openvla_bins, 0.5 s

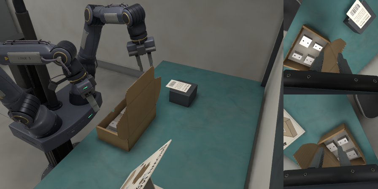R -178 43 823, 33 79 52, -47 -34 82, 34. L 20 -118 941, 23 81 54, 97 -19 -12, 34. Base. Camera 724, -4 -80 -59

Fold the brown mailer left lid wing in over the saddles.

176 141 76 117 70 91 79 163 130 131 118 182 174 79 128 128 128
